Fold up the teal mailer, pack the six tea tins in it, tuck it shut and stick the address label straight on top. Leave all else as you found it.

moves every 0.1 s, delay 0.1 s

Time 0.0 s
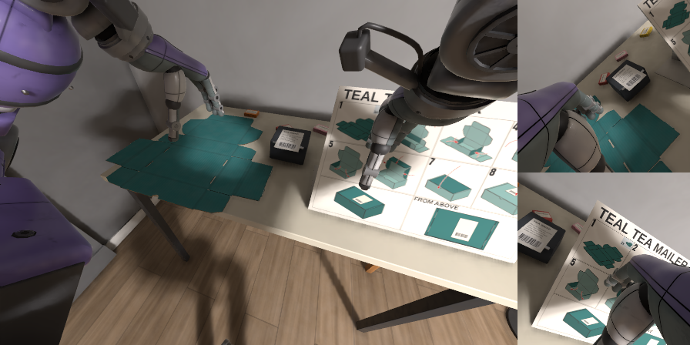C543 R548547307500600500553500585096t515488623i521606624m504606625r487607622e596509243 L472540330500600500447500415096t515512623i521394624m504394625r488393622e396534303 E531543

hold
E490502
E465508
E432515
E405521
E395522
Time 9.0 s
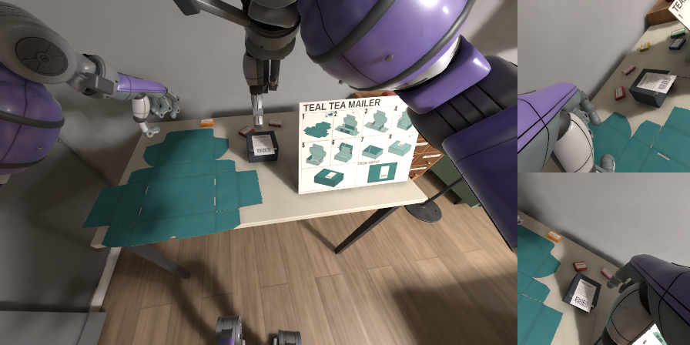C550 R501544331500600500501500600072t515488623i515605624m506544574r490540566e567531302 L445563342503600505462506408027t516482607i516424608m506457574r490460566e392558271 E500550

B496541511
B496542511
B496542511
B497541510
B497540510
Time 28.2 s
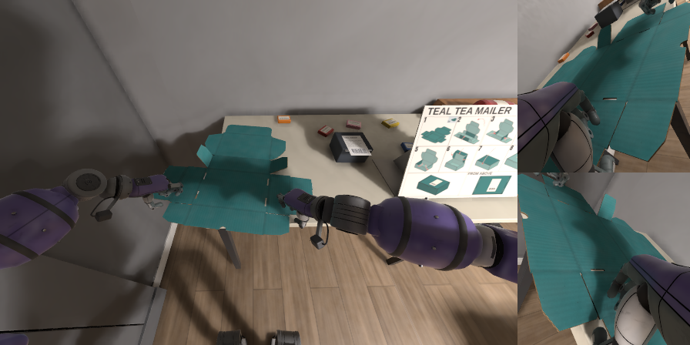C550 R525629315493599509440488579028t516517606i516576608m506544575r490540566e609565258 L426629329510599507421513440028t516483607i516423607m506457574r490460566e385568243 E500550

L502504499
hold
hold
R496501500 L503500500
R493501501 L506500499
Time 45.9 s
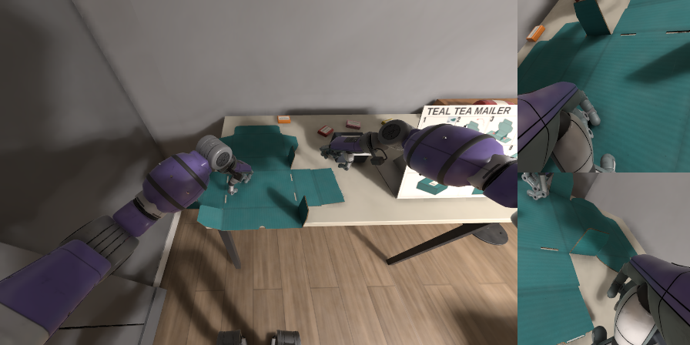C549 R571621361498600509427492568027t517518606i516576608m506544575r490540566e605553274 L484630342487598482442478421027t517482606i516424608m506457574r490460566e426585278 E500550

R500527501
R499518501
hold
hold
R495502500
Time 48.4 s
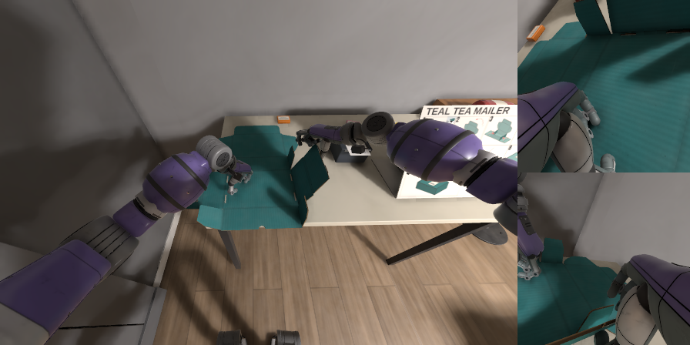C549 R542604362465593509434469568030t513516607i516576608m506544571r490540566e602553277 L484630342487598482443478421027t517482606i516424607m506457574r490460566e426585278 E500550

R467503499t505502499
R469504499m500499506
R473504499m499499507
R481503499
R490499500t506502497
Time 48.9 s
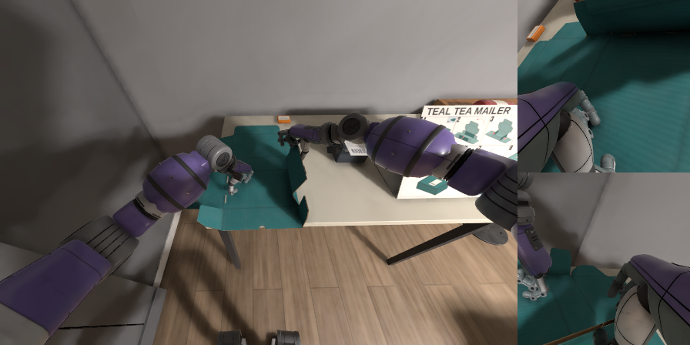C550 R525604361465593508433469568029t514517608i516576608m507545572r490540566e598553282 L484630342487598482442478421027t517482606i516424608m506457574r490460566e426585278 E500550

R499486501499501499500t507503497m500498505
R505471501499501497500e507477502 L500504499
R509459502500501497500t508504496e510471500 L503488497498498501500
R509462500499502496500t508504495 L503475492499497501500
R501492489494504489500t508504495 L486474482503500497500
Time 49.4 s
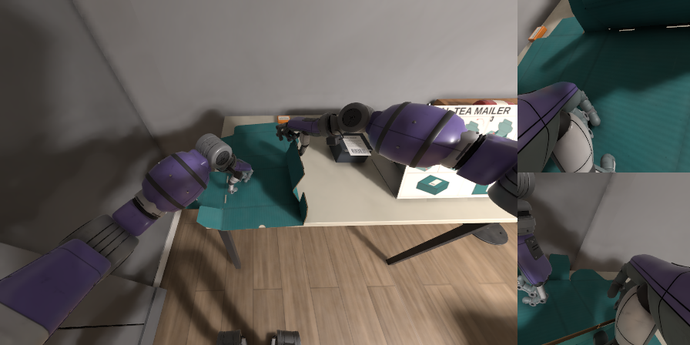C550 R525595361469595508432472568030t514516608i516576608m506544578r490540566e599546282 L485627342487598482443478421028t517482606i516423608m506457574r490460566e426584278 E500550

R490529477489506483500t505502496m500498500 L462482472507505494500
R484548471487507479500t502500498m500499498 L446487466510507491500i501505498
R484552470486507478500t501498499 L443490464512508490500i501507497e430484439
R485552472487507479500t498497499m500500498 L447500462513508489500
R486553473488507481500t497496500 L452508463513508489500i501504499
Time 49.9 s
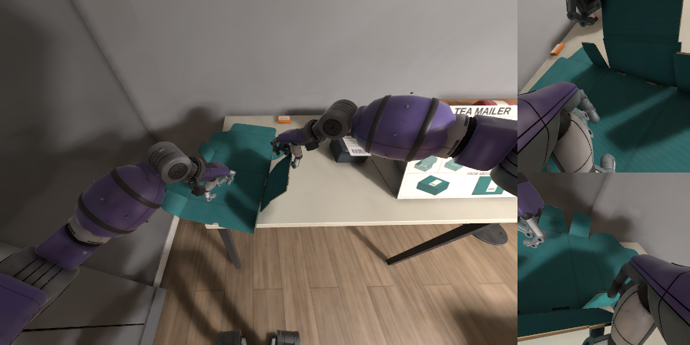C550 R523604351493600495434499575023t522521605i516576608m506542577r490540566e595540288 L470618331496600494438493422030t517482606i515418609m506457574r490460566e403582260 E500550

R491548482492504488500t496496500e474514513 L471508476509505493500
R497539493496502494500m500500499 L488503491i500501500
R501530499t497497499m500501499
R501523500t497497499
R500512500t497498499
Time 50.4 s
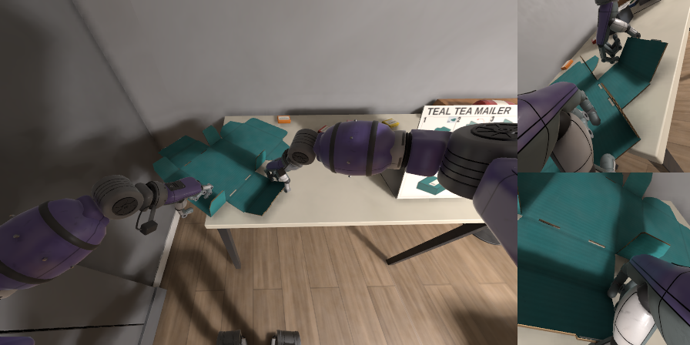C550 R518628342514597481443524578027t518518606i516576607m506543575r490540566e583547293 L454620320508599509432512428027t517482606i516424608m506457574r490460566e387572241 E500550

R500508499i499501503
Rt498500499 L500501501
Rt499504499i500499503m500500499r500500499
Rt499506499i500498502m500500497r500500497
hold
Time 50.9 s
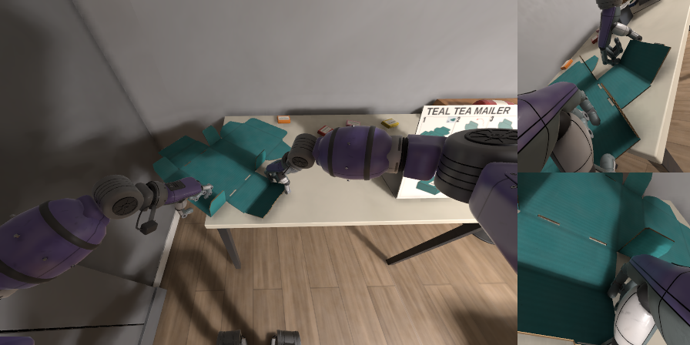C549 R518630342513598482443522579029t517515607i517574604m506543574r490540566e583548293 L454620320508599509432512428027t517482606i516424608m506457574r490460566e387572242 E500550

Rt500506499i500497502m500500497r500500497
Rt500507499m500500497r500500497
Rm500500497
Ri500496502m500500497r500500497
Rm500500497r500500497
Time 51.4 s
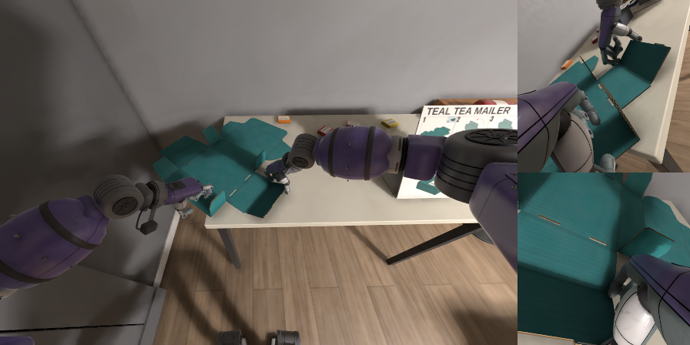C549 R518630342513598482443522579028t516516607i517574604m506543569r490540561e583548293 L454620320508599509432512428027t517482606i516424608m506457574r490460566e387572242 E500550

Rm500500497
R501502498t501506501i500497505m500500499 L498496501
R503495496t503500509i499505514m500500503r500500503 L494487501
R506486494t498490515i498515519m500500506r500499506 L491480501
R509478490t497484514i499516516m500500506 L491477500
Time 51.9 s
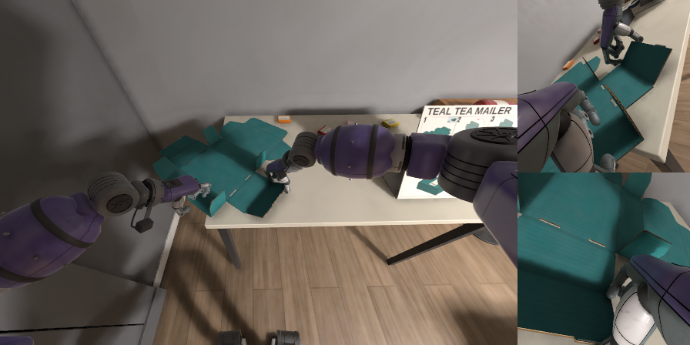C550 R519627342513598482442522579028t517516613i516576612m506543568r490540560e584547293 L453616320508599509432512428027t517482606i516424608m506457574r490460566e386570241 E500550

R510472488501499501500t497484508i499515510m500500505r500500505 L493482499
R506462491505497505500t502490503i500509503e523480489
R500458493509495507500t501497501i500503501
R495461494512493507500t501500500 L500500500
R491465496513490507500t499501500
